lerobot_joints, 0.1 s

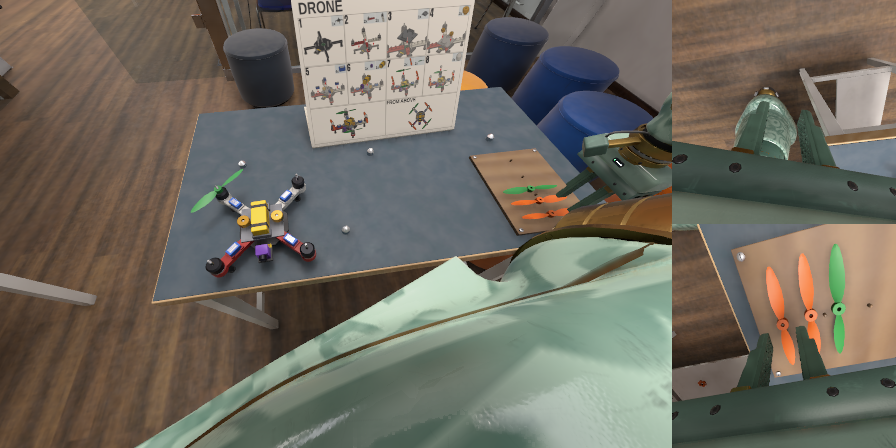R joints 126 137 -101 120 127 -133 -38, 156 -585 64, 0 1 -100, 94 -33 0, 27. L joints 82 87 -65 124 134 -119 -54, 375 403 122, 0 0 -100, 75 -67 0, 33. Torso joints 279. Base. Head -29 60. Camera 149 -32 437, 44 -24 -87, -48 -88 0
{"right_j1.pos": 125.7, "right_j2.pos": 136.7, "right_j3.pos": -100.8, "right_j4.pos": 119.5, "right_j5.pos": 126.7, "right_j6.pos": -133.2, "right_j7.pos": -38.4, "right_grip.pos": 25, "left_j1.pos": 82.3, "left_j2.pos": 86.6, "left_j3.pos": -65.1, "left_j4.pos": 123.6, "left_j5.pos": 133.6, "left_j6.pos": -119.3, "left_j7.pos": -54.3, "left_grip.pos": 30, "t1.pos": 279.0, "forward.pos": 0.0, "left.pos": 0.0, "turn_left.pos": 0.0, "pan.pos": -28.5, "tilt.pos": 60.2}

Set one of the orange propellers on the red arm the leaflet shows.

{"right_j1.pos": 126.3, "right_j2.pos": 137.1, "right_j3.pos": -101.8, "right_j4.pos": 119.6, "right_j5.pos": 125.4, "right_j6.pos": -132.9, "right_j7.pos": -38.5, "right_grip.pos": 25, "left_j1.pos": 82.3, "left_j2.pos": 86.5, "left_j3.pos": -65.1, "left_j4.pos": 123.6, "left_j5.pos": 133.6, "left_j6.pos": -119.4, "left_j7.pos": -54.3, "left_grip.pos": 30, "t1.pos": 279.0, "forward.pos": 0.0, "left.pos": -0.1, "turn_left.pos": 0.0, "pan.pos": -28.4, "tilt.pos": 60.1}
